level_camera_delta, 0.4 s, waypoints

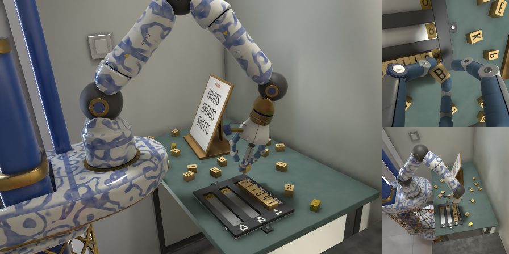R 121 437 801, -30 94 17, 21 -11 97, 29, tips 0 -24 147, 17 10 144, -20 14 146. Base. Camera 523, -3 36 93, 100 8 0

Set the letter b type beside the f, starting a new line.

R501511388496535506485t500505498i500500500m503493498
